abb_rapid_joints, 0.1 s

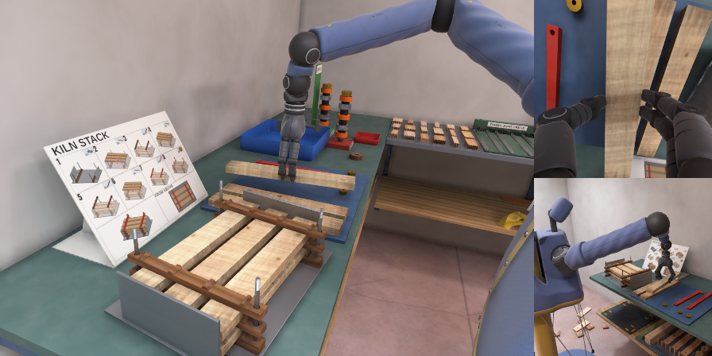R joints 121 39 -124 106 -71 19 39, 756 -254 969, 0 0 -100, -42 91 0, 52, tips 0 -38 176, 15 37 178, -15 37 178. Torso joints 623. Base. Camera 193 617 1372, 55 -74 -39, -79 -61 5
MoveAbsJ [121.0,38.7,-123.6,106.5,-70.7,18.9,39.4], vmax, fine, tool0;
g_MoveTo 52.0;
Set_thumb [0.0,-37.6,176.2];
Set_index [15.2,37.0,177.8];
Set_middle [-15.2,36.8,177.8];
Set_torso [622.5];
Set_base [0.0,0.0,0.0];

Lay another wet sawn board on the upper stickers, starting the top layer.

MoveAbsJ [123.3,36.3,-121.7,108.7,-71.4,21.4,37.0], vmax, fine, tool0;
g_MoveTo 37.0;
Set_thumb [0.0,-14.2,169.5];
Set_index [15.2,19.3,173.9];
Set_middle [-15.2,19.0,173.9];
